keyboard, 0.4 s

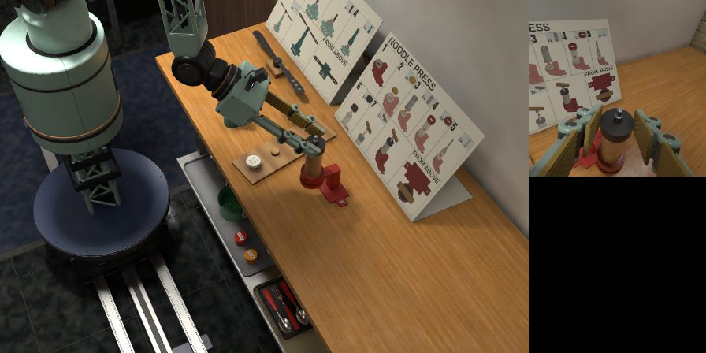R 115 1214 1086, 81 55 -20, -24 -1 -97, 51. Camera 2241, 0 78 62, 100 0 0

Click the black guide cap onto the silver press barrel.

> f6 x13
